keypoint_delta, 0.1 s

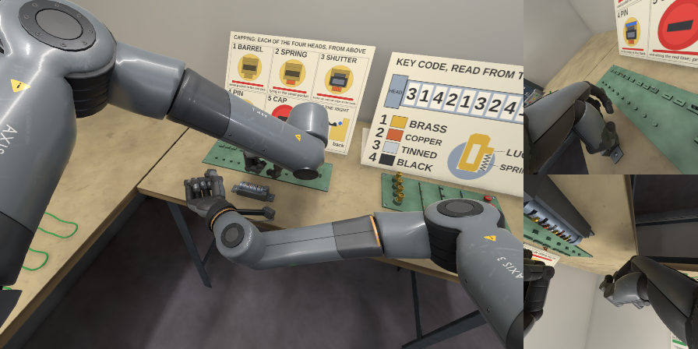R -142 404 415, -29 -46 84, -59 78 22, 0, tips 38 63 102, 25 42 64, 6 40 65, -13 37 59. L 6 458 449, -1 100 0, 83 1 -56, 6, tips 17 -31 107, 25 -62 109, 6 -44 75, -13 -40 66. Base. Head 6 46. Camera 1322, 0 72 69, 100 0 0

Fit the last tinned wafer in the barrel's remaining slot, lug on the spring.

R500500500t499501499i500500499m500500500r500500500 L507501519502500495503500510t500501500i500500500m500500499r500500500 B500500500
